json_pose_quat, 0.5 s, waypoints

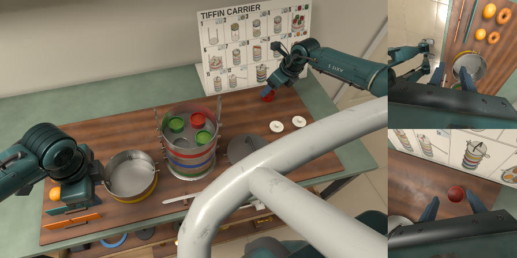R 620 -361 76, 28 12 -95, 40 -91 0, 66. L 397 247 195, 0 -1 -100, 99 -12 0, 36. Base. Camera 129 99 748, 52 -18 -83, -35 -94 -2
{"right": {"position": [0.620, -0.361, 0.076], "rotation": [0.031, -0.967, -0.204, -0.152], "gripper": 0.066}, "left": {"position": [0.397, 0.247, 0.195], "rotation": [0.005, 0.749, 0.663, -0.002], "gripper": 0.036}, "base": [0.000, 0.000, 0.000]}

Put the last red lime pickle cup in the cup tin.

{"right": {"position": [0.622, -0.369, 0.065], "rotation": [0.030, -0.969, -0.190, -0.152]}}
